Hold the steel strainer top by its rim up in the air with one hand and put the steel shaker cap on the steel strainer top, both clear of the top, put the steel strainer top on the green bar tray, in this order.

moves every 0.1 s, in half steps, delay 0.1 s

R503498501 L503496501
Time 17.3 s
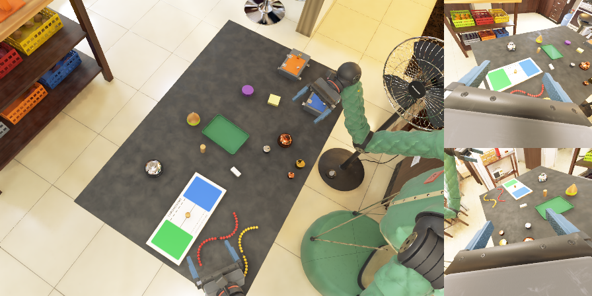C564 R591753413426537444441502580110e695840429 L503745285459541582591510540110e597819204

R503494501 L502494499
R504486500e497490499 L504486498e498490501
R504476498e498480496 L504476500e499478503
R504468498e498468496 L504466500e499468503
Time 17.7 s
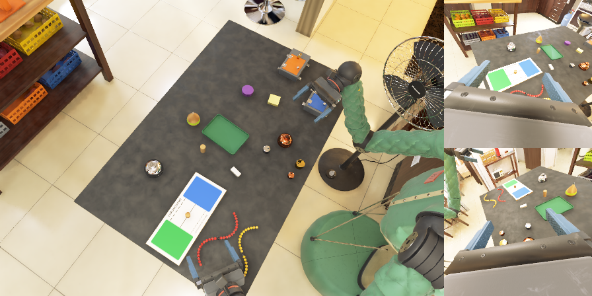C564 R591751414426537444441502580110e695837429 L503743285459541582591510541110e596817204

R503460501e497462499 L504458500e498462501
R503452501e494456502 L503450501e496456500
R503444501e490450507 L502442499e490448498
R504450500e493456503 L502450499e493454499
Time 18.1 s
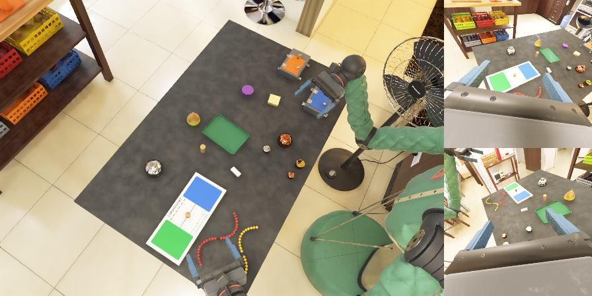C564 R591741414426537444441502580110e694828430 L503732285459541582591510541110e596807203

R504458500e496460500 L503456501e496460502
R502458499e497460499 L504456500e498460501
R502456499e496458500 L504456500e498458501
R504458500e497460499 L504458500e499460503
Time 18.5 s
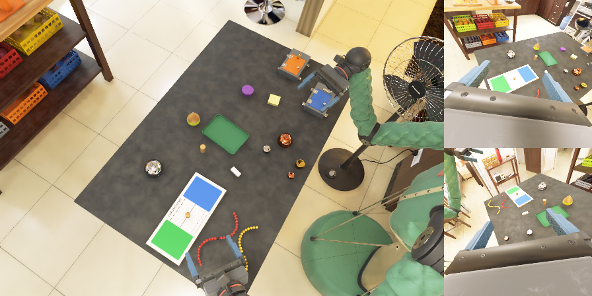C564 R590732413426537444441502580110e694819430 L503723285459541582591510541110e596798203

R504456500e497458499 L503454501e496458502
R503458501e499460498 L502456499e498460501
R503456501e497458499 L504456498e498458501
R503456501e496458500 L504454500e498458501
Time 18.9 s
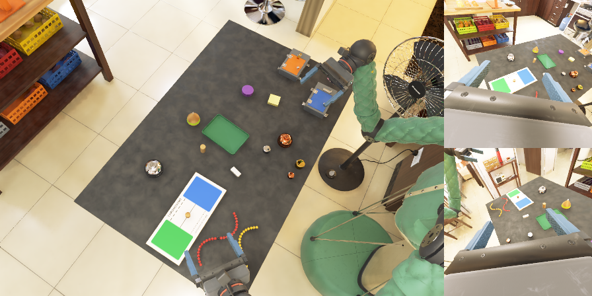C564 R591723414426537444441502580110e694810430 L503714285459541582591510541110e596789203

R504456500e497458499 L504456500e498458501
R504456500e497458499 L503456501e498458501
R504458498e497458499 L503456501e496458502
R502458499e497458497 L504456500e496458502
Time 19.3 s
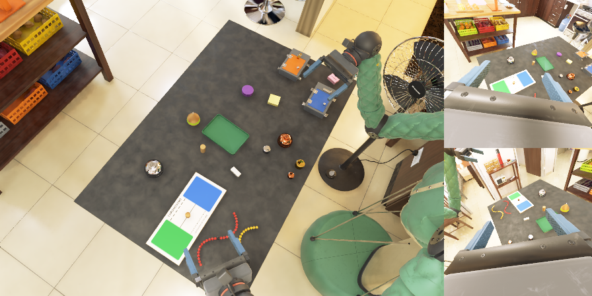C564 R591714413426537444441502580110e694801430 L503705285459541582591510541110e595780203

R503456501e495458498 L504456498e498458501
R504454500e496458500 L504454498e496458502
R504458500e497460499 L504456500e496460502
R503460501e497460499 L504458500e498460501
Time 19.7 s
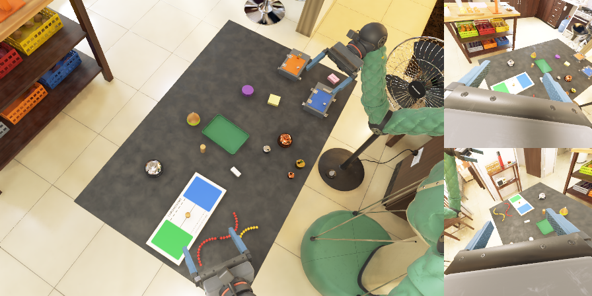C564 R591705413426537444441502580110e694792430 L503696285459541582591510541110e596771203

R503458501e497458499 L503456501e498458501
R504460500e500460496 L503458501e499460503
R504468500e505466491 L504468500e504466505
R504480500e502476495 L504480500e503478503
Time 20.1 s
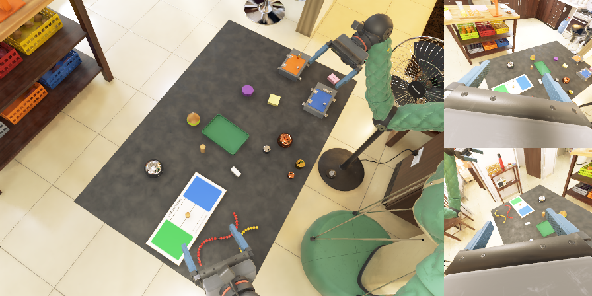C564 R591697414426537444441502580110e695783429 L503689285459541582591510541110e596763204

R504488500e497488497 L504486500
Re494498501
hold
R502496499
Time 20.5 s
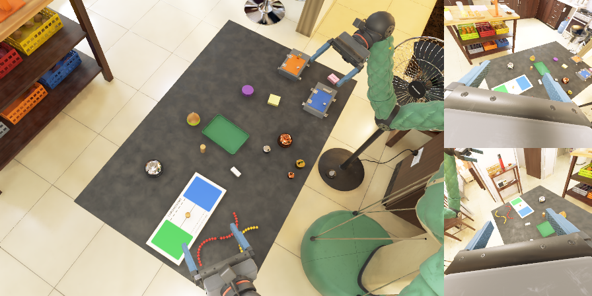C564 R591696414426537444441502580110e695782429 L503688285459541582591510541110e597762204

hold
R504496500500500500460 L504496500500500500492
R503502497500500500460 L501504506
R499512492502500499460 L494514516500498500500
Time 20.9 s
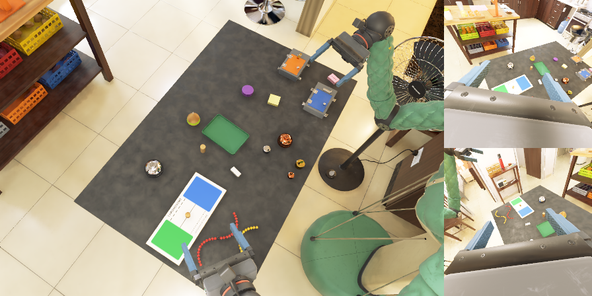C564 R590696413426538444441502580104e695782429 L502688285459541582591510540102e597762204

R494526485503502497460 L484532529499496498500
R490540478503502497474 L476550545499494498500
R487554469504502494500e514520468 L471564554499492498500
R483564461503502492500e515522463 L469570559498492496500
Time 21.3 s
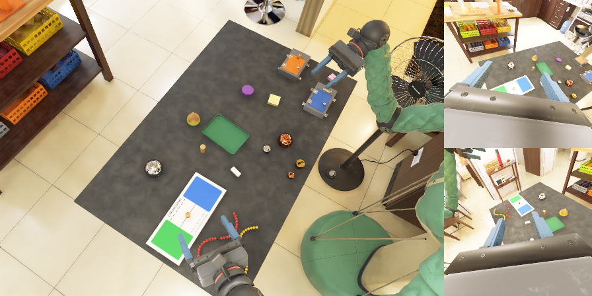C564 R588705408427541446442502581056e699786425 L497699294456542580589509544102e598765207

R482568458506502493500e518522466 L468572562498492496500
R483570460506502493500e520520470 L466572563499490498500
R483570461505502491500e517518469 L466572563499490498500
R485570461505502491500e515516470 L468572562498492496500
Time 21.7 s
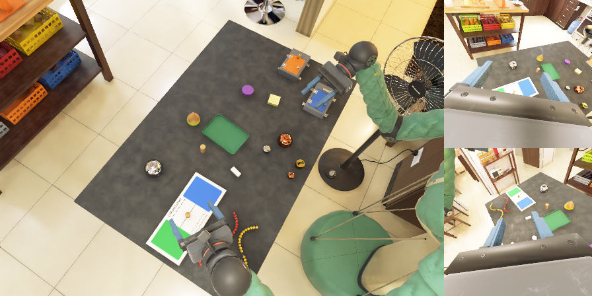C564 R583722399429548449443503582056e704790417 L489716308452544576586507550102e598770214

R483568461506502493500e514514472 L467570560498492496500
R483570460506502493500e513514470 L465572561497492497500
R483570461505502491500e510512472 L465572561497490497500
R482572462505504491500e509512475 L466572563498490496500e491528560
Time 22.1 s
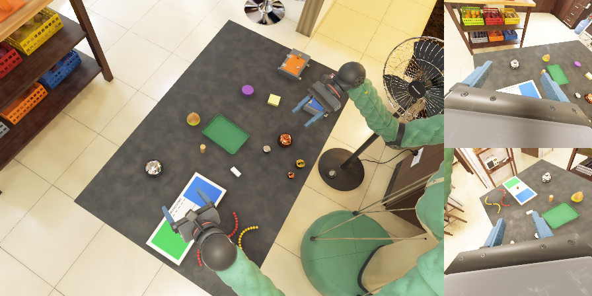C564 R578738390431554452444503583056e708794411 L480733322449547573583505555102e597774223

R481572467507504491500e508510477 L466572563499492498500e491528565
R483574470507504491500e506508478 L466572563499492498500
R483578475507504491500e505506481 L466574563498490496500
R483578481509502490500e502504484 L467572560498490496500
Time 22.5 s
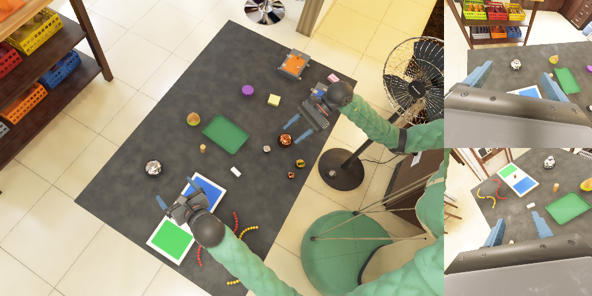C564 R573755384434561457447502585056e711796406 L472750335446548569580503560102e596780236

R483578490510504487500e498500490 L465572561498492496500
R482578499509504485500e494500496 L465570561498492496500
R485578515509504485500e492498506 L467572560498490496500
R489578531511506484500e491494515 L466574563499490498500
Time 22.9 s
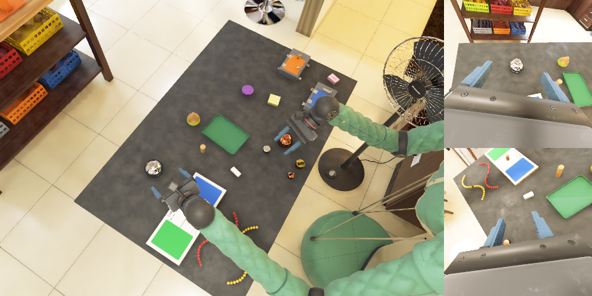C564 R569773384440571463450502586056e712797405 L464767349443551565576502565102e595784250

R491572545512506482500e488490523 L466572563499490498500
R494564553512506482500e485488526 L467570560498492496500
R495556550511504484500e485488526 L468566557498492496500
R497546543510504487500e485490522 L471560549499492498500
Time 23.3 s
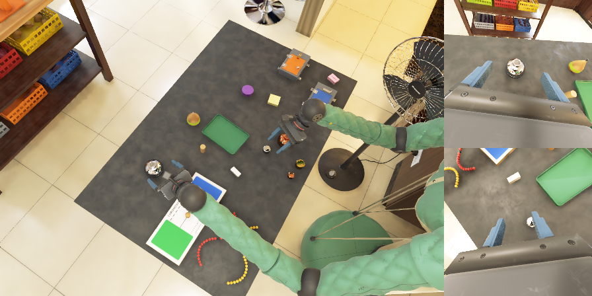C564 R566789394449581472453501588056e711795410 L456783363441553561572500570102e593785265

R498532531507504491500 L480546539499494498500
R500518520504502494500 L488526523497496499500
R501506508 L496510511
R503500503502500499500 L500502504500498500500
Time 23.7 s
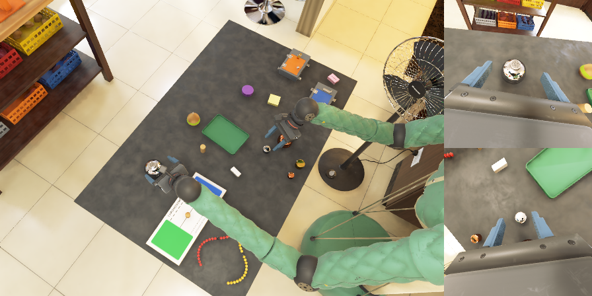C564 R566794399452585475455501589056e710794412 L452791369440554558570500572102e592785272

hold
hold
hold
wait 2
R502496499 L504494498
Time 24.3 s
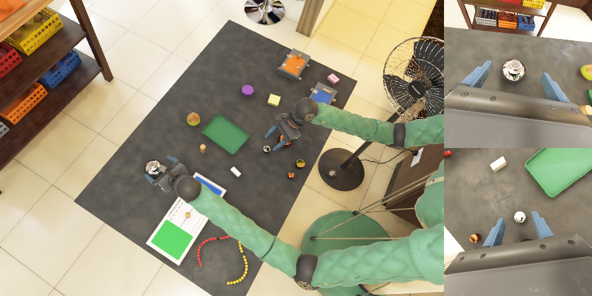C564 R566794399453585476455500589056e710794412 L452791369439554558569500572102e592786273

R504494498 L506490498
hold
hold
R503496501
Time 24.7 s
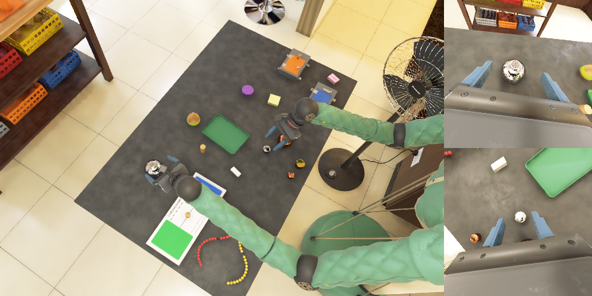C564 R566794399453585476455500589056e710794412 L452791369439554558569500572102e592786273

L502496499
hold
R501504497 L497504503
R499514498 L491514508
R495530498 L482532514
R490542498e496504486 L475548517
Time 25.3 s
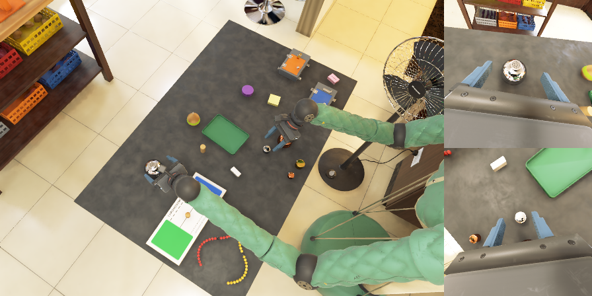C564 R565796399453585476455500589056e710794412 L450794370439554558569500572102e591785275

R489546496 L476554519
R491542495 L481550517
R496530495 L490538511
R498518496 L497520508
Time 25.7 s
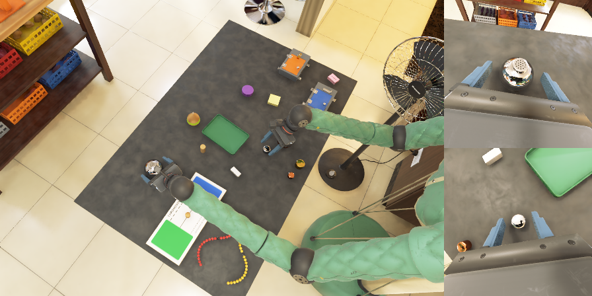C564 R563807398453585476455500589056e710795410 L445806374439554558569500572102e588783279

R501506497 L502506504
L503500501
hold
R503498501501500502460 L502496499500500500460
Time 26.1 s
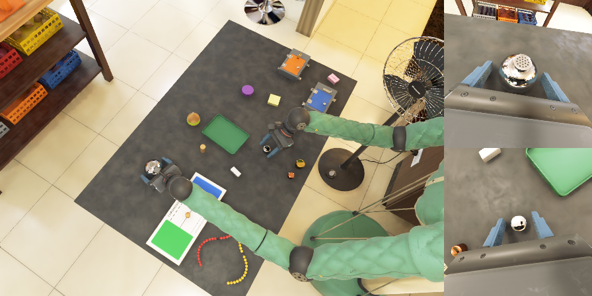C564 R562808398453585476455500589056e711795409 L444808374439554558569500572102e588783279

R503498501501500502460 L502496499500500500460
R503496501500500500460 L503496501500500500460
R502496499500500500465 L503496501500500500460
L503496501500500500490
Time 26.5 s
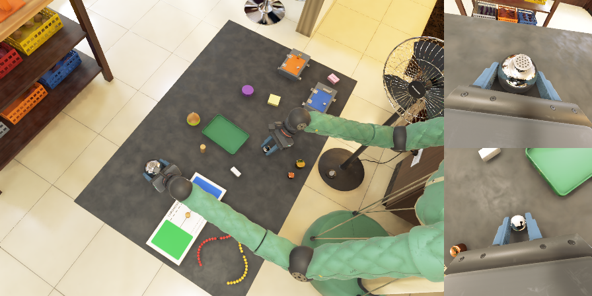C564 R562808398452585476455500589031e711795409 L444808375439554558569500572077e588783279

L504496498500500500490
L504496498500500500490
hold
L503496501
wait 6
L503496503
hold
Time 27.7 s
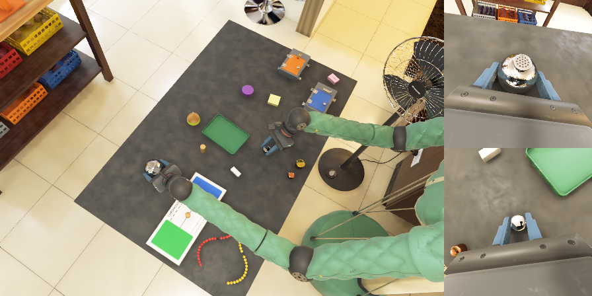C564 R562809398452585476455500589031e711795409 L444808374439554558569500572077e588783279

hold
hold
R503486501 L502482499
R503472501 L503464501e490492513
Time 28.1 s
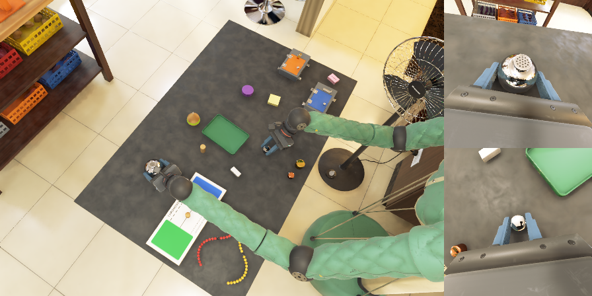C564 R562808398452585476455500589031e711795410 L444808375439554558569500572077e588783279

R503454501e479494502 L504438500500502500500e487492510
R504438498e473492503 L512420502
R504422498e465488511 L539418505500510500500
R500410500e459482516 L571428509501520502500
